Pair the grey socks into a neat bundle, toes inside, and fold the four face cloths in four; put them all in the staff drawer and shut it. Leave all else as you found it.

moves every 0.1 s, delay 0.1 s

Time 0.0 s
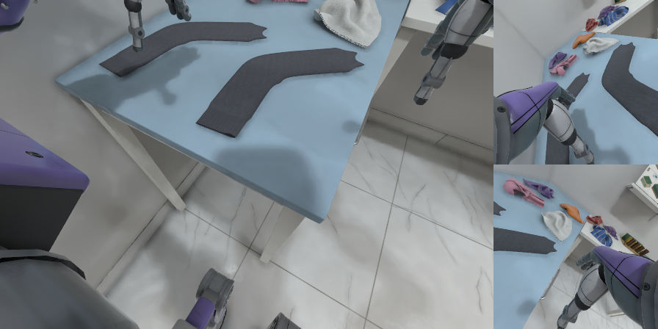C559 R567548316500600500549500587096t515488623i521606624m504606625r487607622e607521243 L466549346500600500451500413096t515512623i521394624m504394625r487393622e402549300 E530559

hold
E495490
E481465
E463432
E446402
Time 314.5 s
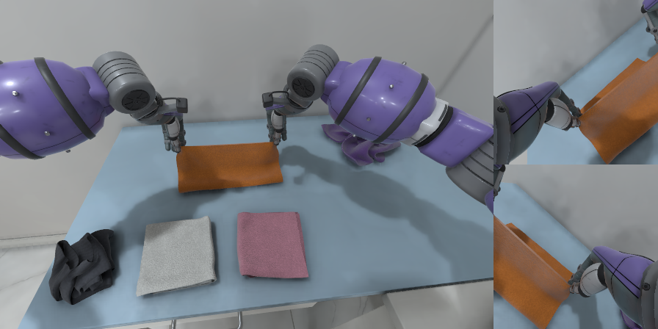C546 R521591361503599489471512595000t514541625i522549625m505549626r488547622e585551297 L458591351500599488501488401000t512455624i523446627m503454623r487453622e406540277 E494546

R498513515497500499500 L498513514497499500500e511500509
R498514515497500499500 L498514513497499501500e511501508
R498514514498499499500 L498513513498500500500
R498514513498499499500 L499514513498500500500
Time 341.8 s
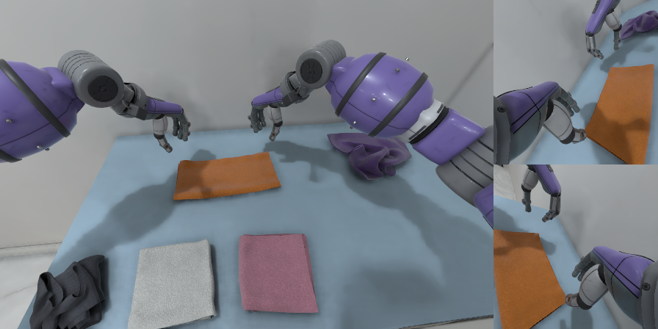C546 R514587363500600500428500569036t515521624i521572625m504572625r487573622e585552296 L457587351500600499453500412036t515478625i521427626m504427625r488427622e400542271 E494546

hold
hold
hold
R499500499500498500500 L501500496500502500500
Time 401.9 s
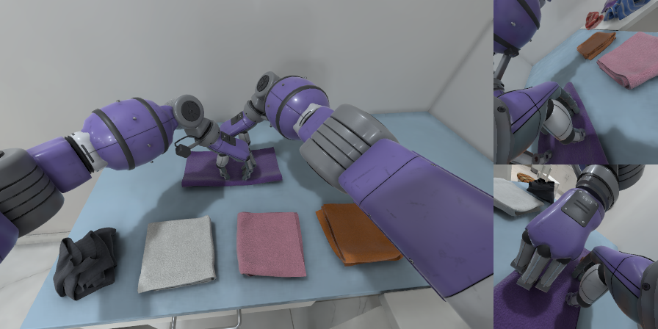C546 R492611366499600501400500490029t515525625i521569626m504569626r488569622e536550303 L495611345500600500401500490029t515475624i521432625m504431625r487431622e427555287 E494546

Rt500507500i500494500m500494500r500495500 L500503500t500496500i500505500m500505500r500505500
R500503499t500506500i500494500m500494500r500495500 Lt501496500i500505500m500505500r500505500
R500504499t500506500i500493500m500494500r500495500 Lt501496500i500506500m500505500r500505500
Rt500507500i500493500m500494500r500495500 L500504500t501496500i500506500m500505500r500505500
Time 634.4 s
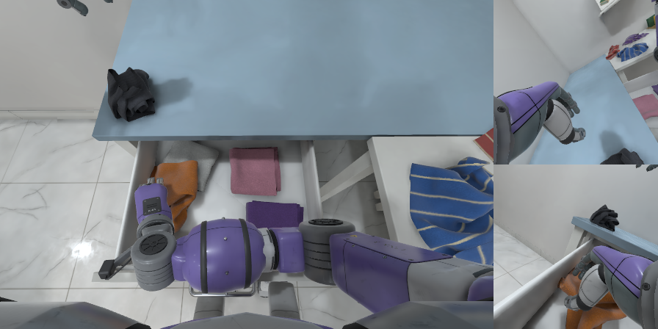C569 R443635274471595514476478595045t515517624i521576626m504577625r487577622e538597255 L442554338524597509410526466031t515476624i521430625m504430625r488430622e387540264 E500569

R500500500e491480540
Re488476538
Re485474536
Re482472533
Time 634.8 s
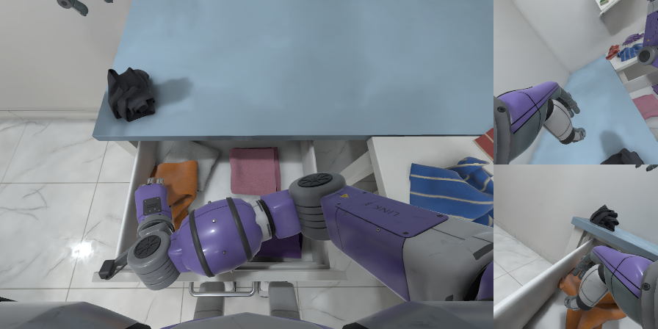C569 R442635274471595514476478595045t515517624i521576626m504577625r487577622e533588272 L442554338524597509410526466031t515476624i521430625m504430625r488430622e387541264 E500569

Re480470530
Re478467526
Re477468521
R500500501e483476514
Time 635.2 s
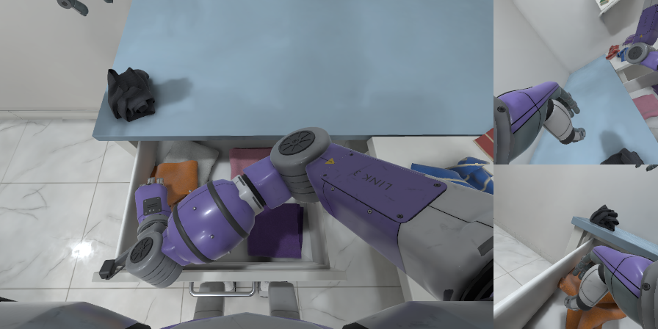C569 R442635274471595514476479595045t515517624i521576626m504577625r487577622e523574283 L442554338524597509410526466031t515476624i521430625m504430625r488430622e387541264 E500569

hold
hold
hold
hold
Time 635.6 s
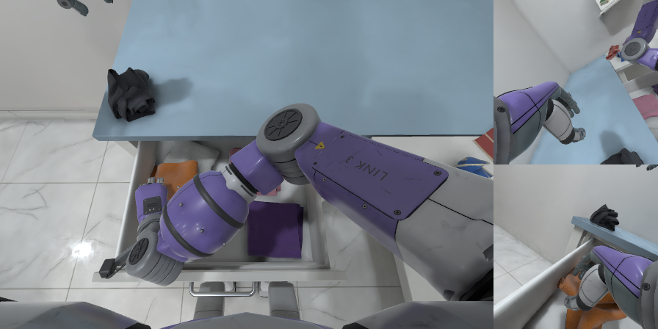C569 R442635274471595514476479595045t515517624i521576626m504577625r487577622e522572284 L442554338524597509410526466031t515476624i521430625m504430625r488430622e387540264 E500569

hold
R501502499
R501504498e504507496
R501505499e506510494
R501506499e506510494
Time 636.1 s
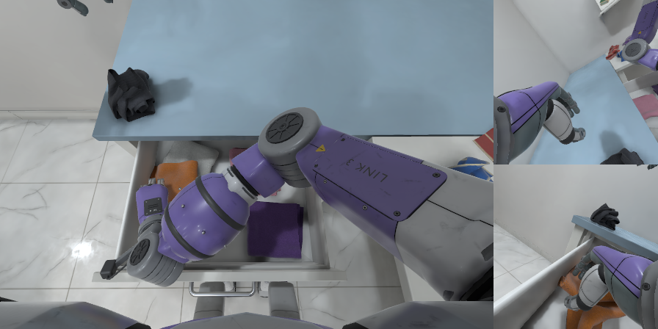C569 R443637274471595514476479595045t515517624i521576626m504577625r487577622e523574283 L442554338524597509410526466031t515476624i521430625m504430625r488430622e387540264 E500569

R500506500e505509494
R499505500e504508494
R500505500e504508494
R501505500e505508495
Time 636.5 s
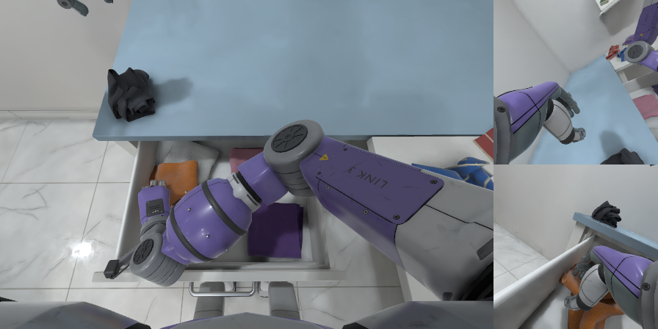C569 R443639274471595514476479595045t515517624i521576626m504577625r487577622e525578280 L442554338524597509410526466031t515476624i521430625m504430625r488430622e387540264 E500569

R501505500e505508494
R500504500e504507494
hold
hold
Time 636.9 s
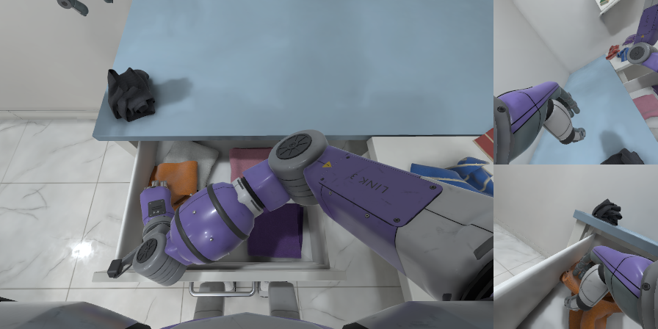C569 R443641274471595514476479595045t515517624i521576626m504577625r487577622e527581278 L442554338524597509410526466031t515476624i521430625m504430625r488430622e387540264 E500569

R500501500t500502500i500498500r501499500
Rt500506500i500494500m500495500r500495500
Rr500495500
Rt500505500i500493500m500495500r500495500
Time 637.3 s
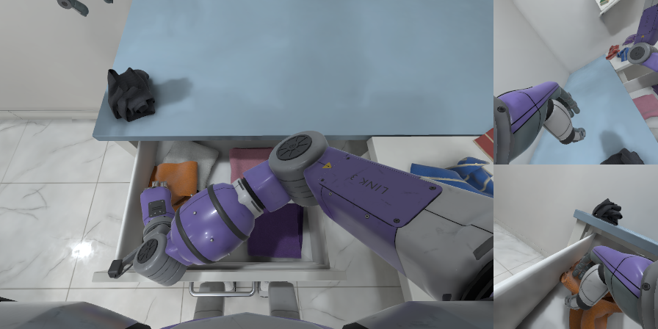C569 R443641274471595514476479595036t515522624i521572626m504573625r487574622e527581278 L442554338524597509410526466031t515476624i521430625m504430625r488430622e387540264 E500569

Rt500504500i500493500m500495500r500495500
Rt500504500i500493499m500495500r500495500
Rt500504500i500493499m500495500r500495500
Rt500504500i500494500m500495500r500495500
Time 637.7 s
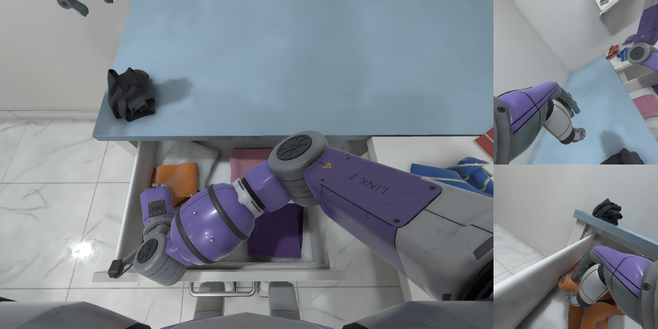C569 R443641274471595514476479595025t515526624i521564625m504568625r487569622e527581278 L442554338524597509410526466031t515476624i521430625m504430625r488430622e387540264 E500569

Rt500504500m500495500r500494500
Rt500504500i500495500m500495500r500494500
Rt500504500i500494500m500495500r500494500
Rt500505500i500494500m500495500r500494500
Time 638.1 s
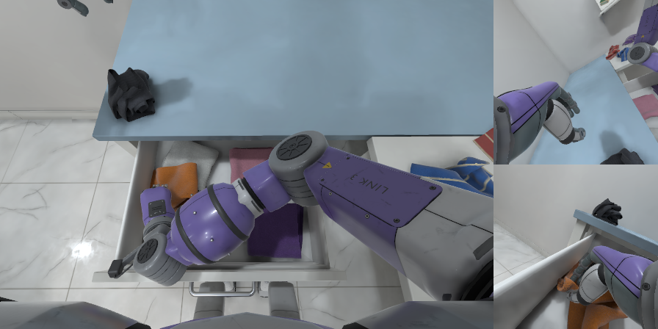C569 R443641274471595514476479595015t515530624i521558626m504562625r487563622e527581278 L442554338524597509410526466031t515476624i521430625m504430625r488430622e387540264 E500569

Rt500505500i500494500m500495500r500494499
Rt500505500i500493499m500494500r500493499
Rt500506500i500493499m500494500r500494499
Rt500507499i500493498m500494499r500495500
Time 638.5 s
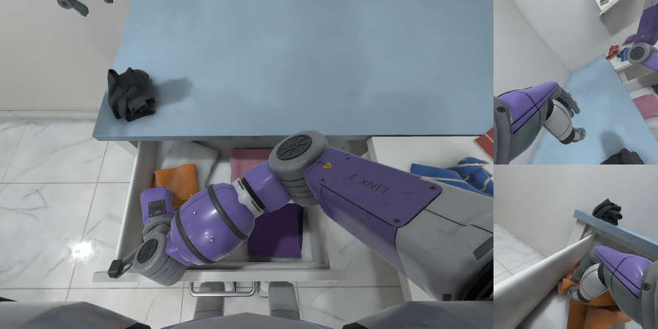C569 R443641274471595514476479595007t515533625i521553626m504556626r487556622e527581278 L442554338524597509410526466031t515476624i521430625m504430625r488430622e387540264 E500569

Rt500506499m500493499r500495500
Rt500503499i500496499m500493499r501494500
Rm500493499r501494500
Rt500512497i499493498m501496498r500495499
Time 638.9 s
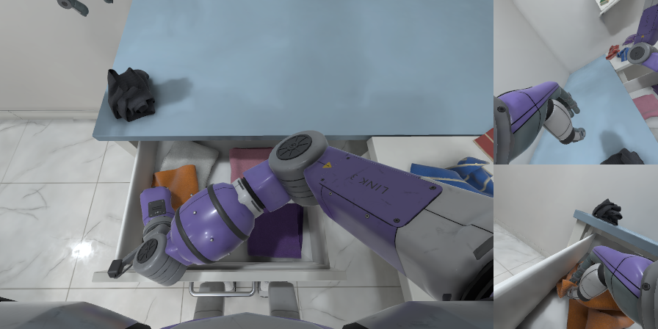C569 R443641274471595514476479595005t515532626i521552626m503552627r488551622e527580278 L442554338524597509410526466031t515476624i521430625m504430625r488430622e387540264 E500569

Rt502525492i498486495m501494496r500496499
Rt504536484i498480491m501491494
Rt504538482i498478490m501489494
hold
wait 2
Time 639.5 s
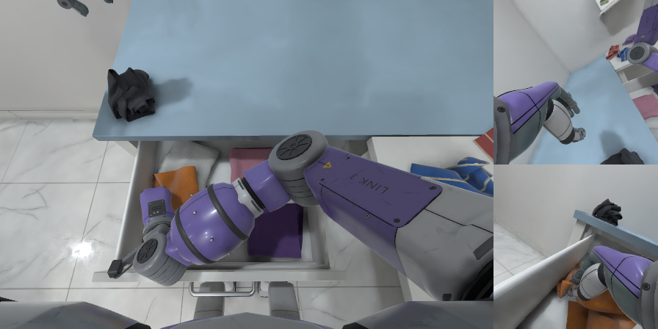C569 R443641274471595514476479595002t515535625i521551626m504552626r487548622e527580278 L442554338524597509410526466031t515476624i521430625m504430625r488430622e387540264 E500569

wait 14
R500498500
R500495500500499499500e504503499
R501491500500497499500e507503500
R502488500501497499500e507501502
R501484501501497498500e507501502
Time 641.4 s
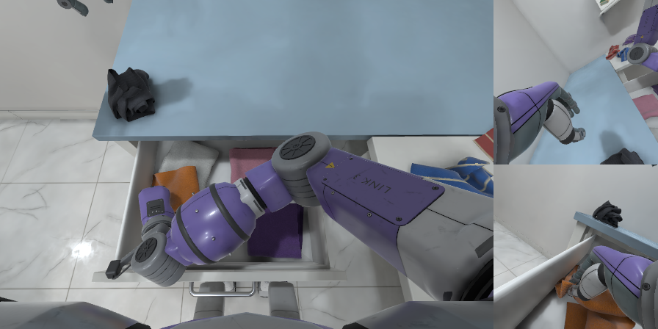C569 R443638273472595513473479594002t515535625i521551626m504552626r487547622e529581279 L442554338524597509410526466031t515476624i521430625m504430625r488430622e387540264 E500569

R501482501501496498500e509503501
R502482501501494498500e511503501
R503482501501493498500e512503501
R503482501502491498500e513502502
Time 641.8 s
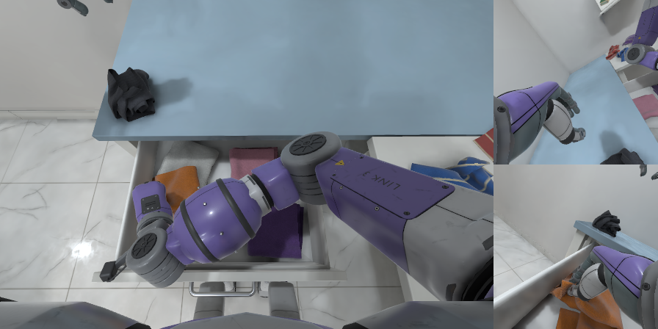C569 R444630274474596513465479591002t516535625i521551626m504552626r487547621e533582279 L442554338524597509410526466031t515476624i521430625m504430625r488430622e387540264 E500569

R503482501502489498500e514500504
R504482502503488498500e515499505
R505482503503488498500e516499505
R505482504503488498500e516499505
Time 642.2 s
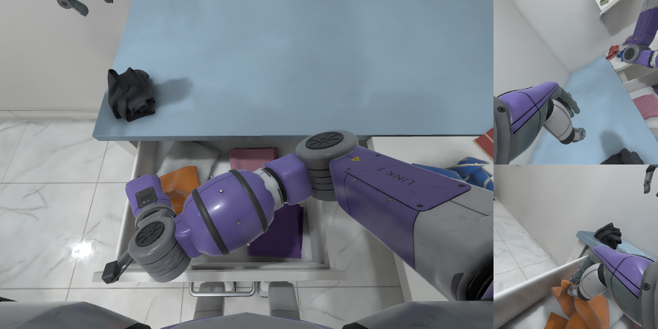C569 R446622274475596512450477584002t516535625i521551626m504551626r487547621e540582281 L442554338524597509410526466031t515476624i521430625m504430625r488430622e387540264 E500569

R504482504503487498500e515497506
R504482504503487498500
R505482504502488498500
R505482504502488498500
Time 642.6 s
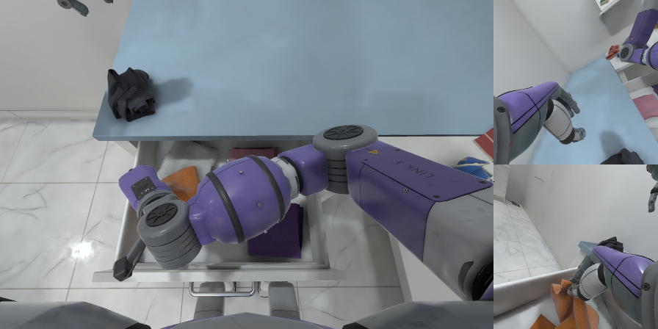C569 R448614276476596512435475572001t517535625i521551626m504551626r487547621e545579286 L442554338524597509410526466031t515476624i521430625m504430625r488430622e387540264 E500569

R505482504502488498500
R505482504502488498500
R505483504501488498500
R505483504501489498500e509478516
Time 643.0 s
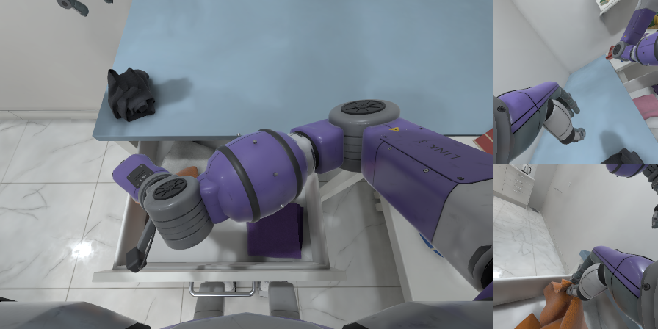C569 R450606278477597510422475558001t517535625i521551626m504551625r487547621e550571292 L442554338524597509410526466031t515476624i521430625m504430625r488430622e387540264 E500569

R505482504501490498500e509477516
R505483505500490498500e509477514
R505482505500489499500e510477513
R505482505501489499500
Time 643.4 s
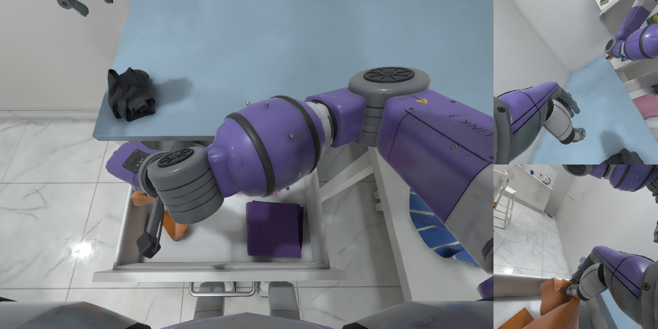C569 R452599280478597508414477545001t518535625i521551626m504550625r487547621e553561298 L442554338524597509410526466031t515476624i521430625m504430625r488430622e387541264 E500569

R506483505501489498500
R505484505501490498500
R504487505500491498500
R503490503500493499500
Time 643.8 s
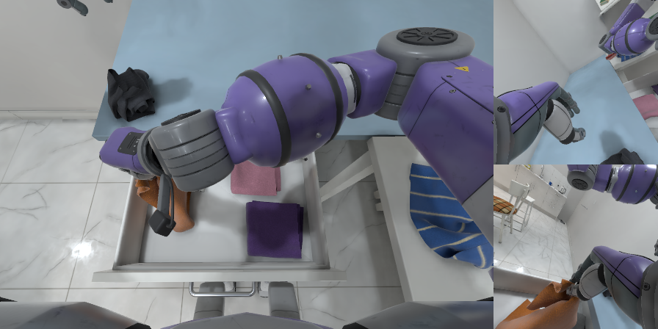C569 R455592281479598506407478530001t518535625i521552626m504550625r487547621e557551302 L442554338524597509410526466031t515476624i521430625m504430625r488430622e387540264 E500569

R502493502500496499500
R501496501500498500500
R501499500500499500500
hold
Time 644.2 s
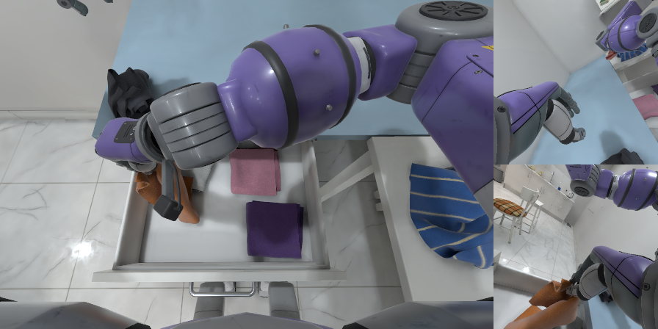C569 R455589282480598505405479525001t518535625i521552626m504550625r487547621e558549303 L442554338524597509410526466031t515476624i521430625m504430625r488430622e387540264 E500569

R500500500
hold
hold
hold
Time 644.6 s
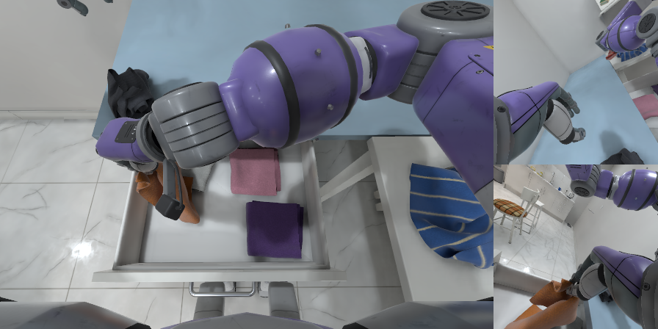C569 R456589282480598505405479525001t518535625i521552626m504550625r487547621e558549303 L442554338524597509410526466031t515476624i521430625m504430625r488430622e387540264 E500569

hold
hold
hold
hold
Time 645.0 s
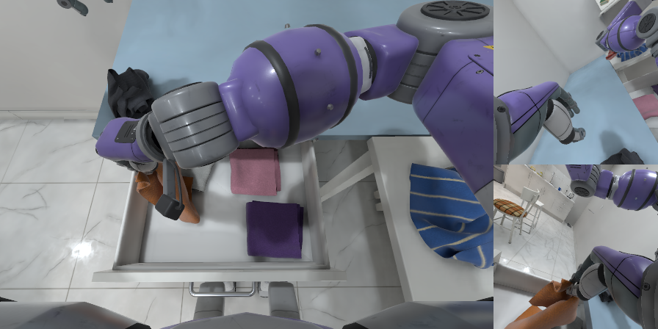C569 R455589282480598505405479525001t518535625i521552626m504550625r487547621e558549303 L442554338524597509410526466031t515476624i521430625m504430625r488430622e387540264 E500569

R500495500
R501490501500499500500
R501484502500498500500
R502478503501498501500e504481505
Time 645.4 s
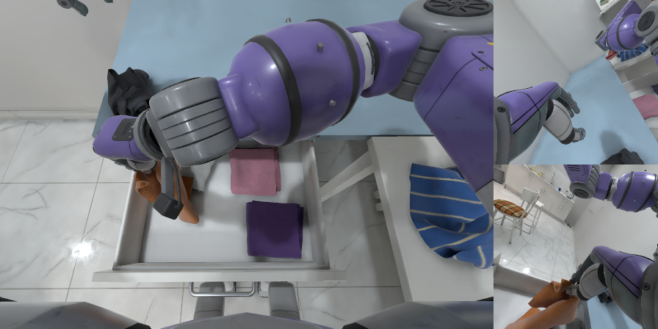C569 R456586282480598505405479524001t518535625i521552626m504550625r487547621e559546304 L442554338524597509410526466031t515476624i521430625m504430625r488430622e387540264 E500569

R504474503501498501500e506477505
R505472504500497501500
R506470505500497501500
R507471506500497501500
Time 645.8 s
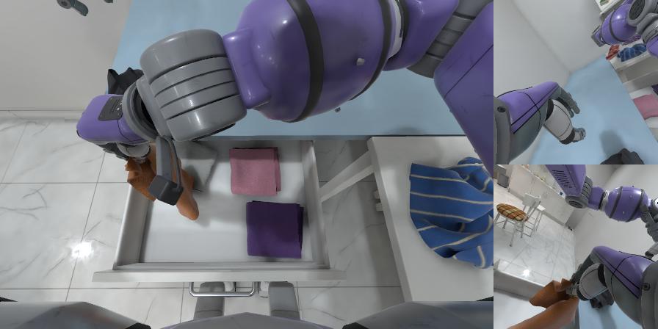C569 R457575284478597505405477520001t518535625i521552626m504550625r487547621e562536306 L442554338524597509410526466031t515476624i521430625m504430625r488430622e387540264 E500569

R508472505500497501500
R509473505500498501500
R510473506500500501500e515479499
R512473506500501502500e516480497
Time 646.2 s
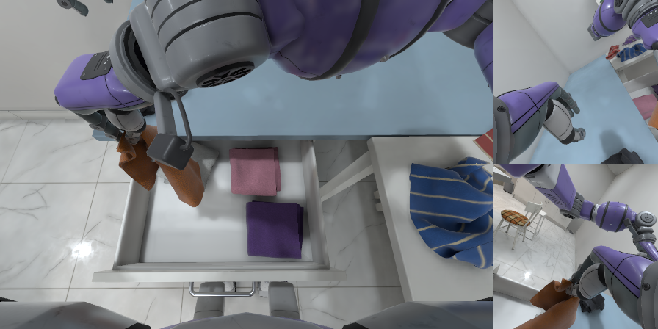C569 R461563286476597504405476517001t518535625i521552626m504549625r487547621e567528306 L442554338524597509410526466031t515476624i521430625m504430625r488430622e387540264 E500569

R514473507501502502500
R516473508501502502500
R518474508500502502500
R519475508500502502500
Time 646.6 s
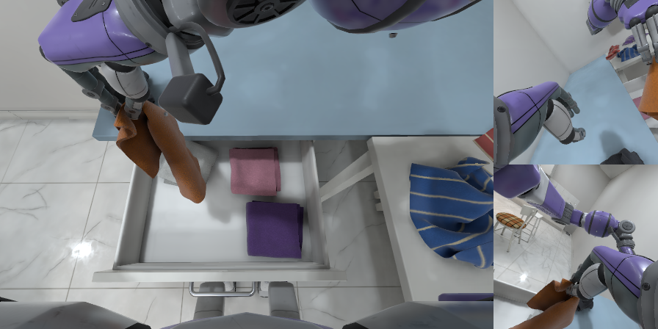C569 R467551289473596506406473520001t518535625i521552626m504550625r487547621e576521303 L442554338524597509410526466031t515476624i521430625m504430625r488430622e387540264 E500569

R519477509500503501500
R519479509500503501500
R519480510501503502500
R519483512501503502500
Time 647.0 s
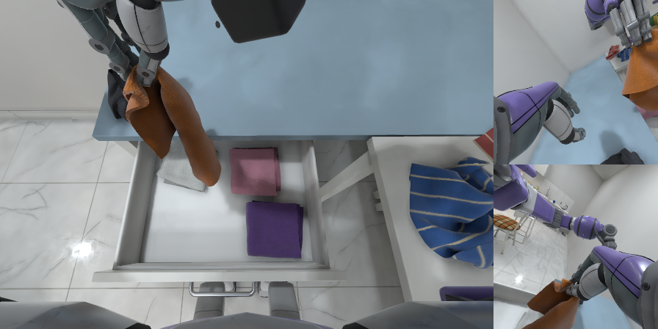C569 R476541293471595507408470524001t518535625i521552626m504550625r487547621e586517299 L442554338524597509410526466031t515476624i521430625m504430625r488430622e387540264 E500569

R519485513500504501500
R519485515500505501500e519493488
R521485517501506501500e520492486
R521485518501506501500
